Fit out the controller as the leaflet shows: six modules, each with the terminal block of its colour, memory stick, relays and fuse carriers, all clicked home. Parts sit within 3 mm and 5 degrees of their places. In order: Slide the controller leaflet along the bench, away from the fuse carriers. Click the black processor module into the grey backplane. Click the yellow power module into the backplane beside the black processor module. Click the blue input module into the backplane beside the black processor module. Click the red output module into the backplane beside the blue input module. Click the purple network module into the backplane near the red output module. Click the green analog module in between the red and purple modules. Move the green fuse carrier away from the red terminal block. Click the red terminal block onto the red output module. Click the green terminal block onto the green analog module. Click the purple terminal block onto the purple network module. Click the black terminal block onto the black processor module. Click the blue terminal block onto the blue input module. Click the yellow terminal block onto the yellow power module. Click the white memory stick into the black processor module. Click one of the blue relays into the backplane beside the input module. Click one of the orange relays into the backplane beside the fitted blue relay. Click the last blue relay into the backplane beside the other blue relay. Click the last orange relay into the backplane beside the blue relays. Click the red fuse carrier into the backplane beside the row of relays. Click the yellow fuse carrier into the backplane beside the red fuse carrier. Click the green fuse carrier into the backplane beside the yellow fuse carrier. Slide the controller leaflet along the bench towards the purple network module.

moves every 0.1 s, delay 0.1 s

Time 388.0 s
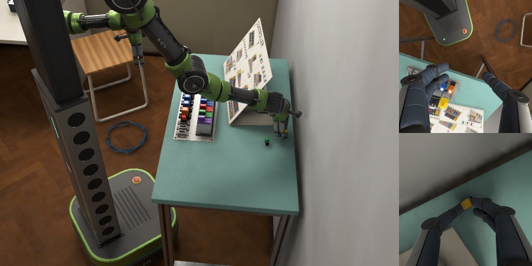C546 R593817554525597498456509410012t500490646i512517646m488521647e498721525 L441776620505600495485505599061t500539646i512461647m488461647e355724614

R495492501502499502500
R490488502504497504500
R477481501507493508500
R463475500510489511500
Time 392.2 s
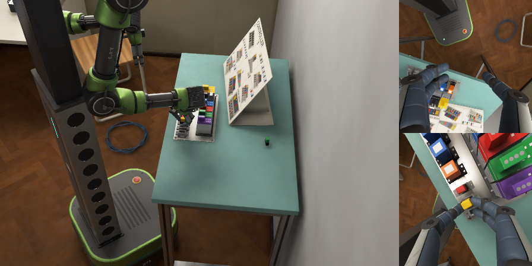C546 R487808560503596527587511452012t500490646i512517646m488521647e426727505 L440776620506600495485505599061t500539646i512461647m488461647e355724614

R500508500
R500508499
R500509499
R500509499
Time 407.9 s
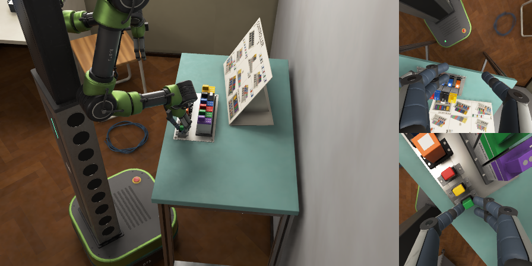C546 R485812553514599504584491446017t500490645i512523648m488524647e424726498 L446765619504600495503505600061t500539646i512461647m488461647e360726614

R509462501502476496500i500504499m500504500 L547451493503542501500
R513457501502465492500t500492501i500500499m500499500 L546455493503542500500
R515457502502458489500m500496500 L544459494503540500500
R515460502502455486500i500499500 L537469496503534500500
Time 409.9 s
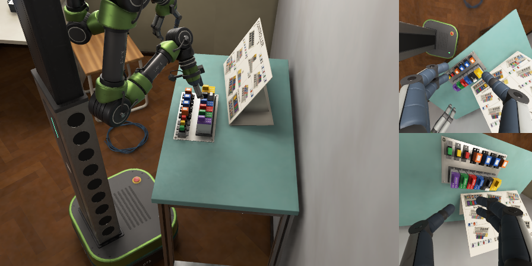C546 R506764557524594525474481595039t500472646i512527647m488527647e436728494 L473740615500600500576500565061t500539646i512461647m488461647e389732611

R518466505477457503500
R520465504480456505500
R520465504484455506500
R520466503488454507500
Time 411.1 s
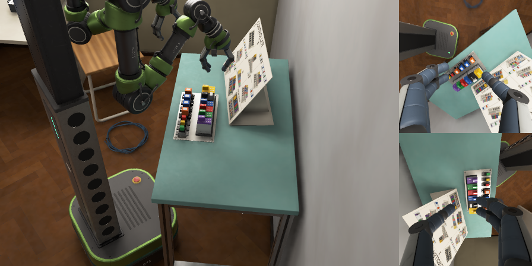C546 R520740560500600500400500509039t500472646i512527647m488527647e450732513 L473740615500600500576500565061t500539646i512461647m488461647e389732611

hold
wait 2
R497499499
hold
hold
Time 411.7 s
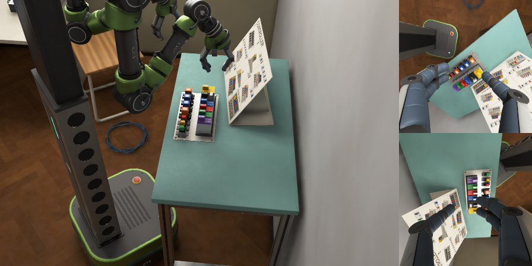C546 R520740560500600500400500508039t500472646i512527647m488527647e450732513 L473740615500600500576500565061t500539646i512461647m488461647e389732611

hold
hold
R499501499 L498501500
R499505499e500505500 L498505500e498505500
R499511499e500512500 L498511500e499512500
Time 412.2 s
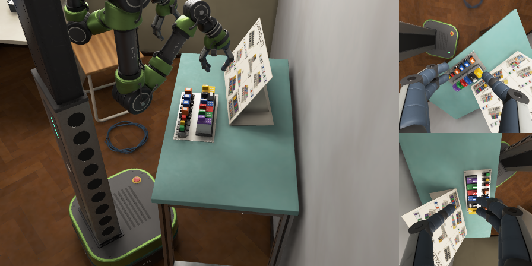C546 R520740560500600500400500508039t500472646i512527647m488527647e449732513 L473740615500600500576500565061t500539646i512461647m488461647e389732611

R499518500e500520500 L499518499e500520500
R499525500e499524500 L499524499e499524500
R499531500e497526498 L499531499e496526500
R499532499e497527497 L499532500e495527500
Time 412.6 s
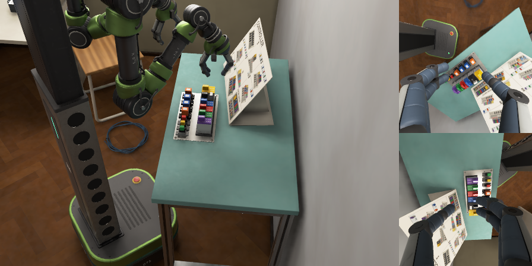C546 R520747560500600500400500508039t500472646i512527647m488527647e449737513 L473746615500600500576500565061t500539646i512461647m488461647e388737611

R499530499e498527498 L499530500e497527500
R499527499e499527499 L499527500e499527500
R499525500e500527500 L499525499e500527500
R499526500e500527500 L499526499e499527500
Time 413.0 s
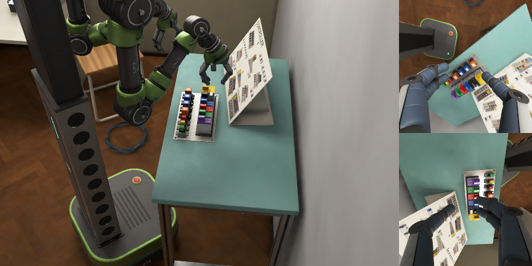C546 R520757560500600500400500508039t500472646i512527647m488527647e448746512 L473757615500600500576500565061t500539646i512461647m488461647e387746611

R499525500e500527500 L499525499e500527500
R499526499e500527500 L499526500e499527500
R498525499e500527500 L499525500e500527500
R498526499e500527500 L499526500e500527500
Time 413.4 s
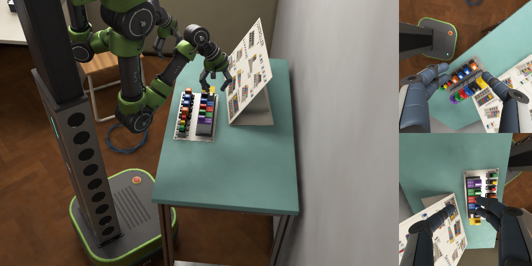C546 R520765560500600500400500508039t500472646i512527647m488527647e449754512 L473765615500600500576500565061t500539646i512461647m488461647e387754611

R499526500e500527500 L499526499e500527500
R499526500e500527500 L499526499e499527500
R499525500e500527501 L499526499e500527500
R499525499e500527500 L499526500e500527500
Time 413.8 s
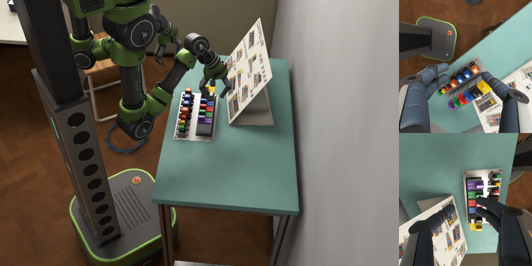C546 R520774560500600500400500508039t500472646i512527647m488527647e448763512 L473774615500600500576500565061t500539646i512461647m488461647e388763611

R499526499e500527500 L499526500e500527500
R499526499e500527500 L499526500e500527500
R499525500e501527501 L499524499e501527500
R499521500e503527503 L499520499e503527500
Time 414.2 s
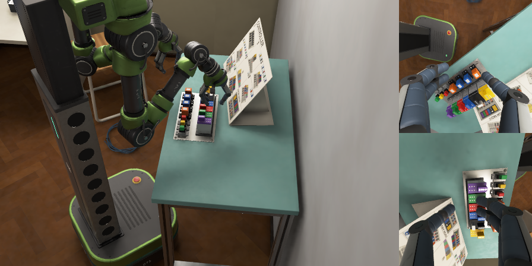C546 R520783560500600500400500508039t500472646i512527647m488527647e449772512 L473783615500600500576500565061t500539646i512461647m488461647e388772611

R499514500e503522503 L499514499e504522500
hold
L499503500
hold
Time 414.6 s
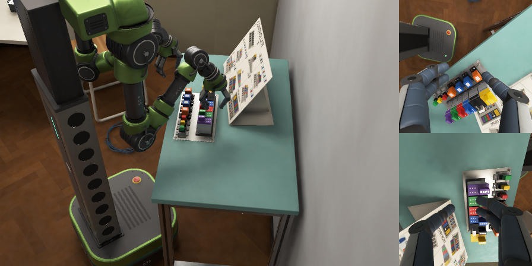C546 R520787560500600500400500508039t500472646i512527647m488527647e449779513 L473787615500600500576500565061t500539646i512461647m488461647e389780611

R499501499
hold
hold
R499499500t500501500i500499500m500499500
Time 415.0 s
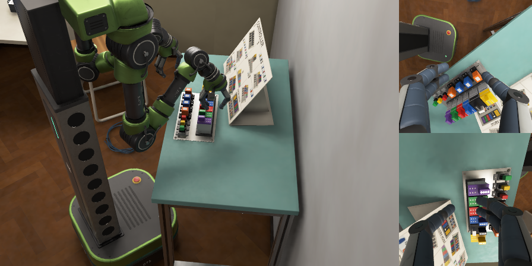C546 R520787560500600500400500508039t500472646i512527647m488527647e449780513 L473787615500600500576500565061t500539646i512461647m488461647e389780611

R500494500501500501500
R502488499504500502500
R508482499510503505500i500499500
R515480498518506508500
R524483498526508511500
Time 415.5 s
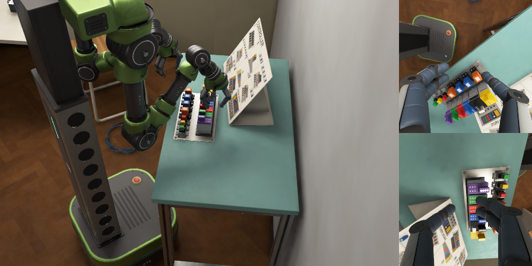C546 R521785560498600503400498508037t500472646i512527647m488526647e451780515 L473787615500600500576500565061t500539646i512461647m488461647e389780611

R529489496532510513500
R532496496537511513500
R533501496540512513500
R533506497541512512500
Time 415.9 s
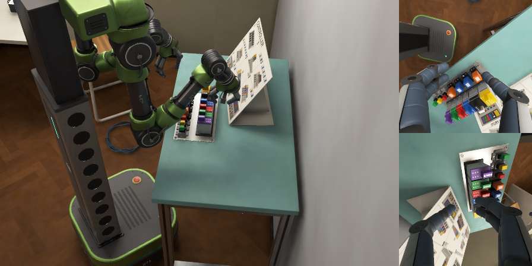C546 R529780560487592536403481515037t500472646i512526647m488526647e457780518 L473787616500600500576500565061t500539646i512461647m488461647e389780611

R533509497542512511500
R532511498542512509500
R531513498542512508500
R528513498538511506500
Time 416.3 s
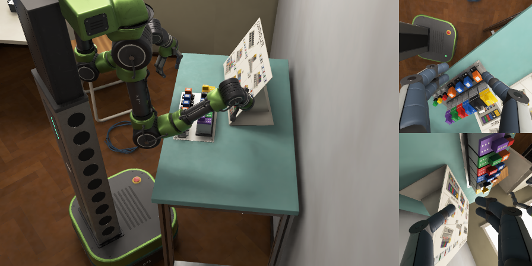C546 R540782560484564575409461513037t500472646i512526647m488526647e457780517 L473787615500600500576500565061t500539646i512461647m488461647e389780611

R525514499534510505500
R522514499530509503500
R520514500528509502500
R519514500526508501500
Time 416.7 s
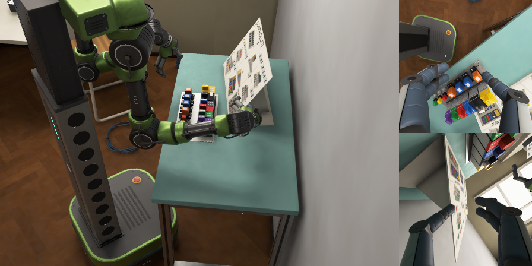C546 R550786560490527596413451505037t500472646i512526647m488526647e456780517 L473787615500600500576500565061t500539646i512461647m488461647e389780611

R516514501523507501500
R512512500517506501500
R507509500511504500500
R503505500
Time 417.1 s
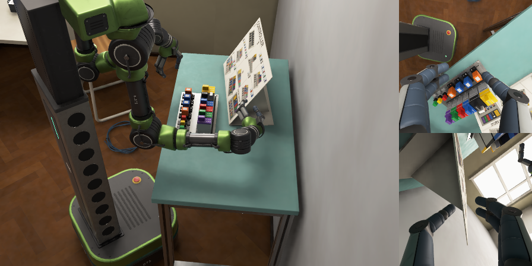C546 R556790560498500600414450498037t500472646i512526647m488526647e456780517 L473787615500600500576500565061t500539646i512461647m488461647e389780611

hold
hold
R499500500
hold
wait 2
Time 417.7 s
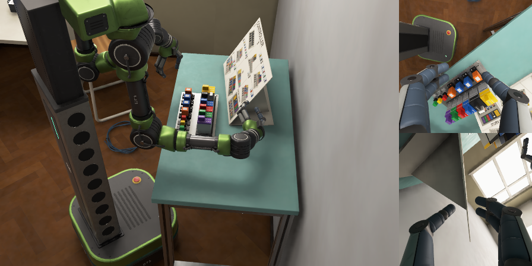C546 R557792560500496600413450498037t500472646i512526647m488526647e456780517 L473787615500600500576500565061t500539646i512461647m488461647e389780611

R499499507t500505500i500496500m500495500
R499498515t500506500i500495500
R498498523t500506500i500495500m500494500
R498498527t500506500i500495500m500494500
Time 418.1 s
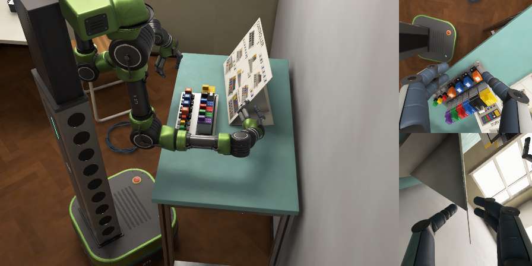C546 R557792563500496600413450498028t500477646i512522647m488522647e456780517 L473787615500600500576500565061t500539646i512461647m488461647e389780611

R498499526t500506500i500495500m500494500
R498499522t500506500i500495500m500494500
R498499515t500506500i500495500m500494500
R499499509t500506500i500495500m500494500
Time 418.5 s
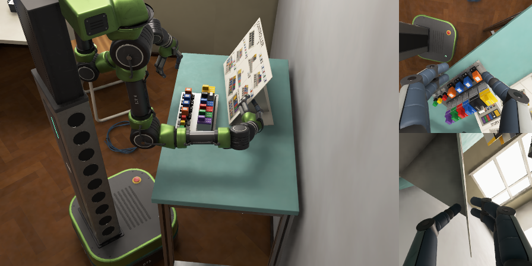C546 R557791571500496600413450498015t500484646i512517647m488516647e455780517 L473787615500600500576500565061t500539646i512461647m488461647e389780611

Rt500506500i500495500m500494500
R499499502t500506500i500495500m500494500
Rt500506500i500495500m500494500
Ri500495500m500499500
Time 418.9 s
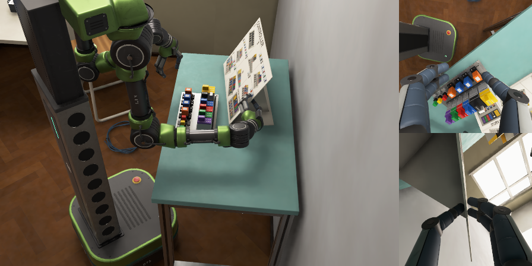C546 R557791573500496600413450498002t500491646i512511647m488509647e455780517 L473787615500600500576500565061t500539646i512461647m488461647e389780611

Rt500501499i500495500m500500499
Rt500503498i500499499m500496498
Rt500508496i500496498m500492497
Rt500513494i500493496m500489496
Rt500515493i500490496m500488495
hold
Rm500488495
hold
R499499499
R499499498
R499499495
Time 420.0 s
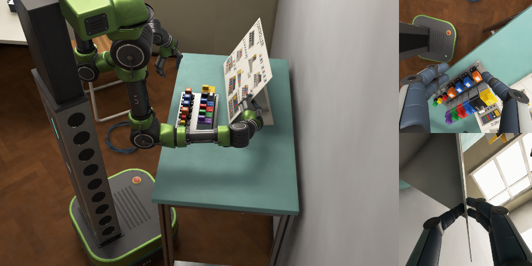C546 R557791573500496600413450498000t500493645i512508646m488508647e455780517 L473787615500600500576500565061t500539646i512461647m488461647e389780611

R499499493
R499499489
R499499486
R498499483
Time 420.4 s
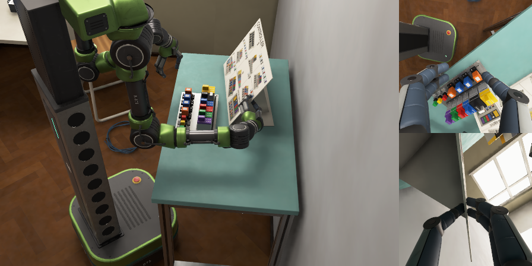C546 R557791571500496600413450498000t500493645i512508646m488508647e455780517 L473787615500600500576500565061t500539646i512461647m488461647e389780611

R499499480
R499499477
R499499474
R498499472
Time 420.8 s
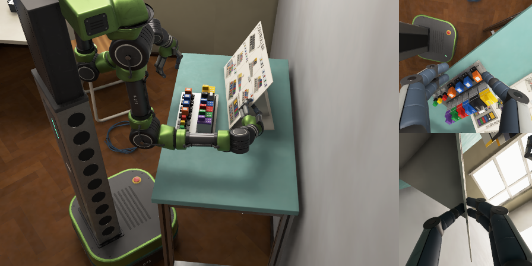C546 R556791566500496600413450498000t500493645i512508646m488508647e455780517 L473787615500600500576500565061t500539646i512461647m488461647e389780611

R498499469
R498499467
R499499465501500500500
R499500463
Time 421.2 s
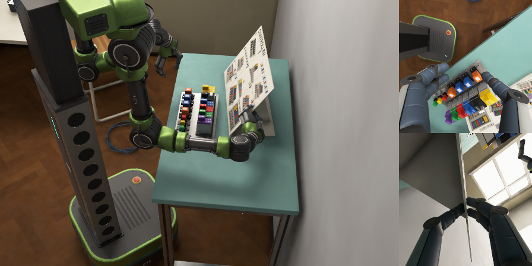C546 R556791555500496600413450498000t500493645i512508646m488508647e456780517 L473787615500600500576500565061t500539646i512461647m488461647e389780611

R499500462
R498500461500500500500
R498499460
R498499459
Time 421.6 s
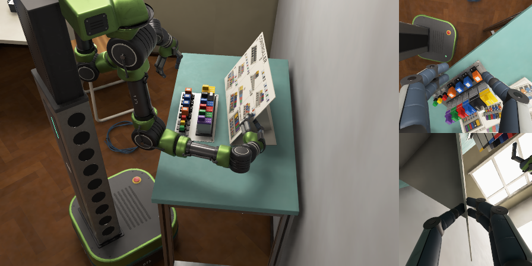C546 R556791543500495600413450498000t500493645i512508646m488508647e459780515 L473787615500600500576500565061t500539646i512461647m488461647e389780611

R498499459
R499499459
R498499460
R498499461t500513494i500490495
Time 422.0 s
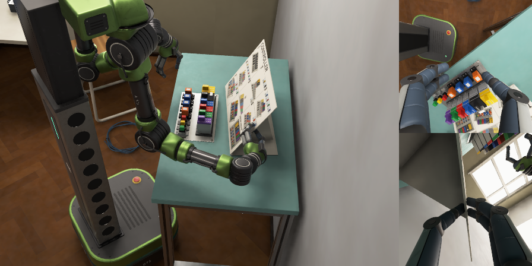C546 R556791530500495600413450498000t500493645i512508646m488508647e463779512 L473787615500600500576500565061t500539646i512461647m488461647e389780611

R498500462
R498500463
R499500464
R498499466
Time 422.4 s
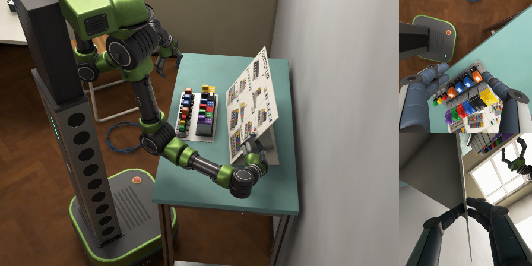C546 R555791517500495600413450498000t500493645i512508646m488508647e468778508 L473787615500600500576500565061t500539646i512461647m488461647e389780611

R499499468
R499499471
R499500473
R498499476
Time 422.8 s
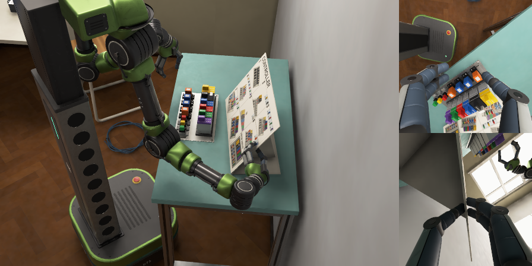C546 R555791506500495600414450498000t500493645i512508646m488508647e472777503 L473787615500600500576500565061t500539646i512461647m488461647e389780611

R498500479
R498499483
R499500486
R499500489
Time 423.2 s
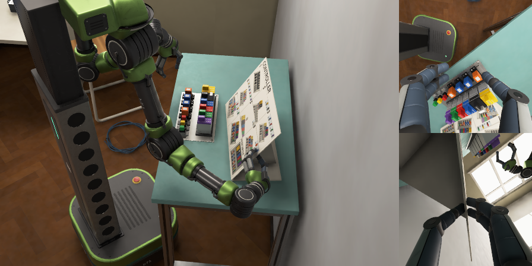C546 R555791499500495600413450498000t500493645i512508646m488508647e475776499 L473787615500600500576500565061t500539646i512461647m488461647e389780611

R499499492
hold
hold
hold
